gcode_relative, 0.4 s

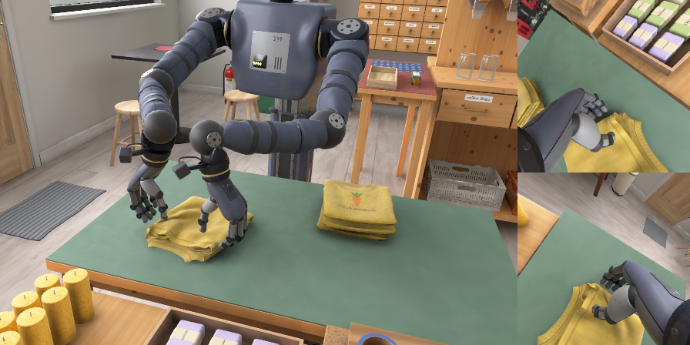R 627 -42 55, 0 38 -92, 0 -92 -38, 41, tips 15 18 124, 21 75 125, 4 75 125, -13 75 122, -28 77 110. L 627 124 55, 0 -38 -92, -1 -92 38, 41, tips 15 -19 124, 21 -75 125, 4 -75 125, -13 -76 122, -28 -78 109. Base. Camera 1295 556 583, -81 -40 -43, -45 89 3

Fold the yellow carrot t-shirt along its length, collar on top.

T1 G91 G1 X-0.5 Y-0.3 Z-19.7 A0.0 B0.0 C0.0 S41.8
T2 G91 G1 X0.2 Y0.3 Z-18.9 A0.0 B0.0 C0.0 S41.5
